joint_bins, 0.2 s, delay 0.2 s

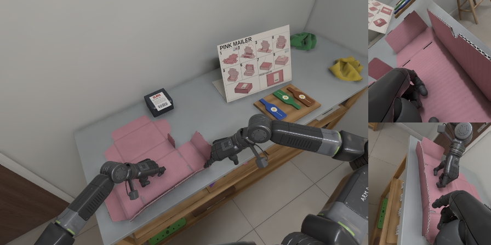R joints 135 80 -118 122 113 -55 -29, 415 -256 861, 3 1 -100, 43 90 2, 72, tips 15 -12 123, 15 105 124, 6 44 74, -10 40 66, -21 39 59. L joints 97 23 -96 79 109 -49 -39, 551 -16 749, 1 -1 -100, -7 100 -1, 24, tips 17 -19 106, 16 -73 107, 6 -43 74, -10 -40 66, -21 -40 59. Torso joints 152. Base. Camera 164 -11 1561, 56 -26 -78, -51 -86 -8

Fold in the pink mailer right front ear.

123 130 127 130 125 132 126 191 128 128 128 128 128 128 128 128 128 128 128 128 128 128 128 128 128 128 128 128 128 128 78 128 128 128 128 128 128 128 128 128 128 128 128 128 128 128 128 128 128 128
